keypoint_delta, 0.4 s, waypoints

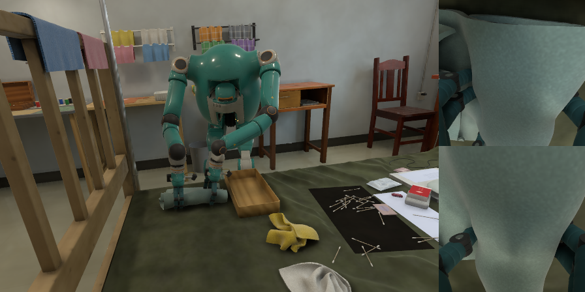R -222 574 960, -11 99 -2, 23 1 -97, 68, tips 0 -48 146, 12 38 147, -12 36 147. L -83 574 989, -25 97 -4, 23 2 -97, 85, tips 0 53 146, 12 -50 147, -12 -48 147. Base. Camera 597, -2 32 95, 100 6 0

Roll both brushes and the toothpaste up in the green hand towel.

R501501500505499475494499521t500515499i500490499m500490499 L499502500497499520506500477t500489500i500511500m500510500 B500500500
